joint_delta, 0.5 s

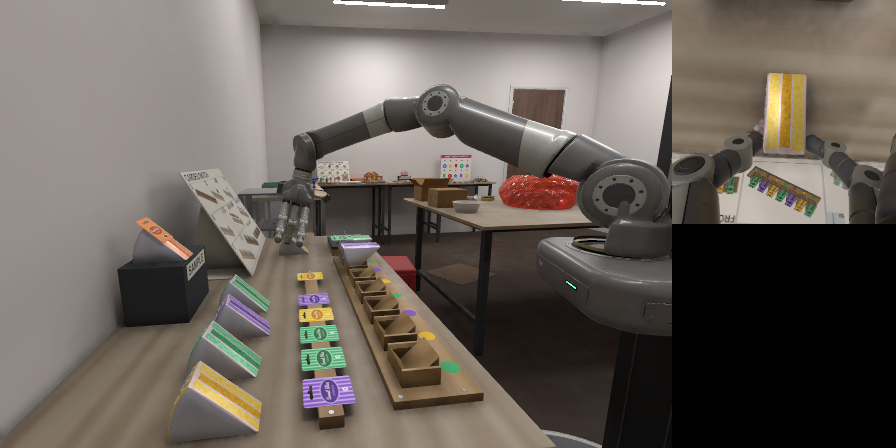R joints 33 58 18 50 -27 74 -151, 791 -294 841, 25 8 -97, -31 95 0, 45, tips 0 -35 176, 30 122 159, 0 33 178, -30 121 160. Torso joints 619. Base. Camera 453 682 1071, 18 -96 -19, -98 -18 -1

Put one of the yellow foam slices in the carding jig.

R482491485470475563488483t500503499i500494505m500494498r500495504
